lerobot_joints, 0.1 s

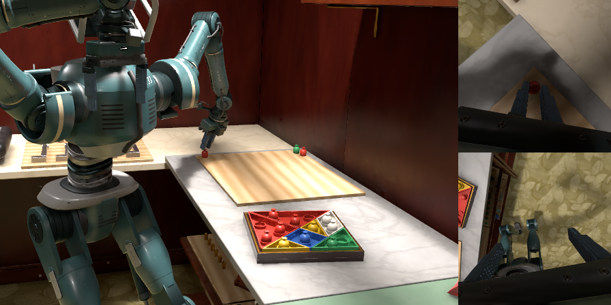R joints 153 46 -118 105 -46 100 -128, 355 -217 399, 0 0 -100, 0 -100 0, 110. L joints 27 135 -119 108 -68 30 134, -161 584 60, -41 -1 -91, -3 100 0, 19. Torso joints 367. Base. Camera 1242 -884 600, -63 73 -27, 75 66 3
{"right_j1.pos": 152.8, "right_j2.pos": 45.7, "right_j3.pos": -118.5, "right_j4.pos": 104.6, "right_j5.pos": -45.7, "right_j6.pos": 100.1, "right_j7.pos": -128.2, "right_grip.pos": 100, "left_j1.pos": 26.6, "left_j2.pos": 134.7, "left_j3.pos": -119.5, "left_j4.pos": 108.3, "left_j5.pos": -67.7, "left_j6.pos": 30.0, "left_j7.pos": 133.9, "left_grip.pos": 18, "t1.pos": 366.8, "forward.pos": 0.0, "left.pos": 0.0, "turn_left.pos": 0.0}

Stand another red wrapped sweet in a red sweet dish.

{"right_j1.pos": 152.8, "right_j2.pos": 45.7, "right_j3.pos": -118.5, "right_j4.pos": 104.6, "right_j5.pos": -45.7, "right_j6.pos": 100.1, "right_j7.pos": -128.2, "right_grip.pos": 100, "left_j1.pos": 26.5, "left_j2.pos": 133.4, "left_j3.pos": -120.1, "left_j4.pos": 107.9, "left_j5.pos": -68.1, "left_j6.pos": 28.8, "left_j7.pos": 134.8, "left_grip.pos": 18, "t1.pos": 366.8, "forward.pos": 0.1, "left.pos": -0.2, "turn_left.pos": 0.0}
